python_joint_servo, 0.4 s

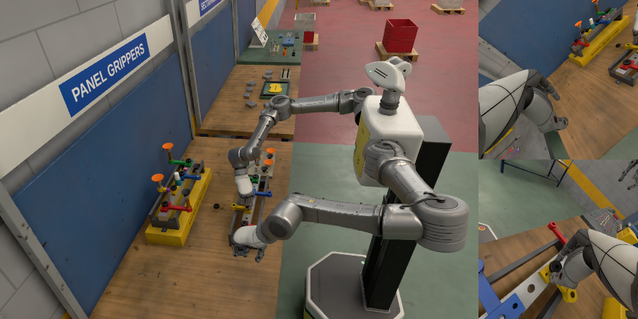R joints 79 24 -83 84 110 -50 -50, 582 113 115, 1 0 -100, -39 92 0, 13, tips 15 30 134, 17 69 135, 7 48 68, -11 46 60. L joints 91 117 -99 121 95 -40 11, 502 552 333, 0 0 -100, -98 20 0, 26, tips 14 -21 134, 16 -80 136, 7 -47 80, -11 -44 71. Torso joints 843. Base. Camera 378 1151 1134, 18 -79 -58, -98 -18 -5
right.servo_j([1.378, 0.416, -1.450, 1.464, 1.920, -0.868, -0.878])
right.gripper.move(0.013)
right.move_thumb(0.015, 0.030, 0.134)
right.move_index(0.017, 0.069, 0.135)
right.move_middle(0.007, 0.048, 0.068)
right.move_ring(-0.011, 0.046, 0.060)
left.servo_j([1.586, 2.044, -1.730, 2.116, 1.659, -0.704, 0.189])
left.gripper.move(0.026)
left.move_thumb(0.014, -0.021, 0.134)
left.move_index(0.016, -0.080, 0.136)
left.move_middle(0.007, -0.047, 0.080)
left.move_ring(-0.011, -0.044, 0.071)
torso.move(0.843)
base.move(0.000, 0.000, 0.000)

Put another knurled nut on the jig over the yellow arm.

right.servo_j([1.439, 0.514, -1.700, 1.725, 1.299, -0.484, 0.181])
right.gripper.move(0.000)
right.move_thumb(0.017, 0.045, 0.129)
right.move_index(0.019, 0.054, 0.131)
right.move_ring(-0.011, 0.045, 0.061)
left.servo_j([1.584, 2.042, -1.732, 2.116, 1.655, -0.701, 0.192])
